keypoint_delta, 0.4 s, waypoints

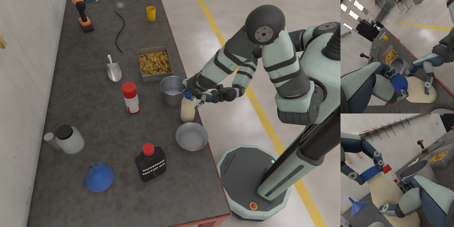R 88 814 648, -70 9 -71, -71 -2 70, 58, tips 21 3 105, 21 73 105, 4 73 105, -10 72 102. L 85 735 638, -1 100 0, 31 1 -95, 35, tips 10 -16 104, 18 -62 105, 2 -64 105, -11 -58 102. Camera 910, -1 81 59, 100 1 0

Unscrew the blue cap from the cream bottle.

R499498498492502511512504491t493522498i497486499m500494499r500497500 L498501503513500522492501478t502487498i499506499m502508498r501501499
